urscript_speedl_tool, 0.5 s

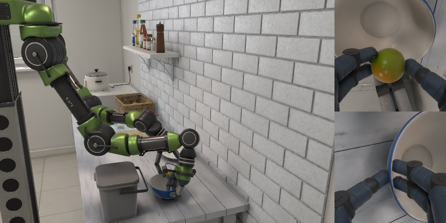R 12 631 1040, -36 88 30, -18 -38 91, 0, tips 0 -8 144, 12 9 147, -12 9 147. L 6 583 1113, 14 92 -36, 98 -8 17, 33, tips 0 25 145, 12 -24 147, -12 -28 147. Camera 692, 0 28 96, 100 1 0

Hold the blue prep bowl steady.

speedl(in_tool([0.000, 0.000, 0.000, 0.00, 0.00, 0.00]), a=5) # right
rq_move(255) # right
set_thumb([0.000, 0.000, 0.000]) # right
set_index([0.000, 0.000, 0.000]) # right
set_middle([0.000, 0.000, 0.000]) # right
speedl(in_tool([0.019, -0.010, 0.054, 0.00, 0.00, 0.00]), a=5) # left
rq_move(217) # left
set_thumb([0.000, 0.000, 0.000]) # left
set_index([0.000, 0.000, 0.000]) # left
set_middle([0.000, 0.000, 0.000]) # left
